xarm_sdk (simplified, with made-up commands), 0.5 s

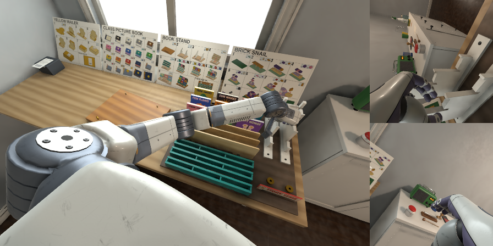R 501 -405 287, 53 0 -85, 85 0 53, 96, tips 15 -12 123, 21 106 124, 4 106 125, -13 107 122, -28 104 102. L 708 -47 135, 59 17 -79, -29 96 -1, 28, tips 15 -26 124, 23 -69 125, 6 -68 125, -10 -40 66, -21 -39 60. Base. Head 37 52. Camera 110 44 661, 49 36 -79, 60 -80 0
right.set_servo_cartesian([501.2, -405.0, 287.4, 148.0, 0.2, 90.0])
right.set_gripper_position(850)
right.move_thumb(15.0, -12.1, 123.0)
right.move_index(21.1, 105.7, 124.2)
right.move_middle(4.0, 106.4, 125.3)
right.move_ring(-12.5, 106.8, 121.6)
right.move_little(-28.1, 104.4, 102.2)
left.set_servo_cartesian([707.6, -47.1, 135.3, -179.3, 38.1, -162.7])
left.set_gripper_position(248)
left.move_thumb(15.3, -25.5, 124.5)
left.move_index(23.5, -68.6, 125.3)
left.move_middle(6.4, -68.4, 125.2)
left.move_ring(-9.9, -40.4, 66.1)
left.move_little(-21.3, -39.1, 59.6)
base.move(0.0, 0.0, 0.0)
head.move(36.5, 52.4)

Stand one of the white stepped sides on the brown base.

right.set_servo_cartesian([501.2, -404.8, 287.7, 148.0, 0.3, 90.1])
right.move_thumb(14.9, -12.0, 123.1)
right.move_index(21.1, 105.6, 124.2)
right.move_middle(3.9, 106.3, 125.3)
right.move_ring(-12.6, 106.7, 121.6)
left.set_servo_cartesian([707.0, -47.9, 96.1, -179.7, 37.5, -163.5])
left.set_gripper_position(152)
left.move_thumb(15.3, -31.5, 124.5)
left.move_index(23.5, -63.6, 125.3)
left.move_middle(6.4, -63.4, 125.1)
left.move_ring(-9.7, -40.1, 66.3)
left.move_little(-20.6, -38.7, 59.6)
base.move(0.0, -0.1, 0.0)
